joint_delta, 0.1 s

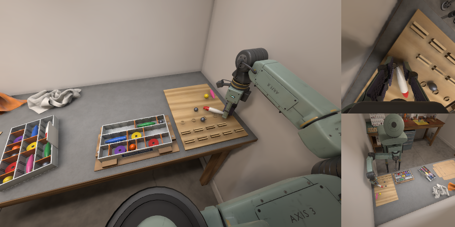R joints 97 100 -80 97 -78 99 -33, 575 -374 834, 0 0 -100, -58 81 0, 24. Torso joints 530. Base. Head -14 46. Camera 234 -20 1261, 67 -17 -72, -24 -97 0

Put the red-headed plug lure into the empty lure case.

R500498499501498498500500 B500500500 E500500
